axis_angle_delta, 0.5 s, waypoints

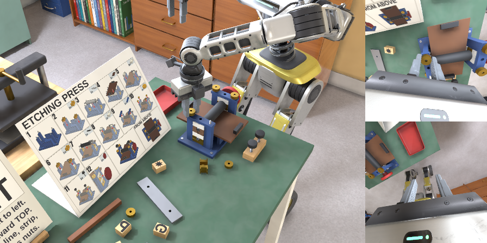R 335 -176 1122, 0 0 -100, -1 -100 0, 48. L 498 79 971, 0 0 -100, -98 17 0, 25. Base. Camera 1111 743 1761, -48 -55 -68, -75 66 0

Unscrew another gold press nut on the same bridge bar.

right position: 0.0 0.0 0.0; rotation: 0.82 -0.47 -0.34 0.1
left position: 0.0 0.0 0.0; rotation: 0.00 0.00 1.00 30.6; gripper: 0.0
base: 0.0 0.0 0.0
